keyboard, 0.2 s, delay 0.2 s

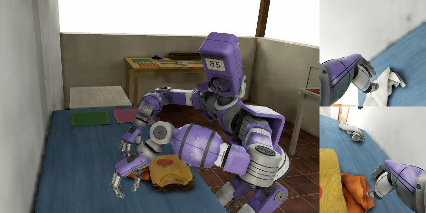R -101 667 1221, 0 100 0, -64 0 -77, 27, tips 15 26 125, 21 68 126, 4 68 125, -13 69 121. L -78 549 776, 0 100 0, 96 0 26, 24, tips 15 -27 124, 21 -66 125, 4 -66 125, -13 -67 122. Base. Camera 1560, 1 32 95, 100 -5 0

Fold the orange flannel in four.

R> a4 w5 e6 x1
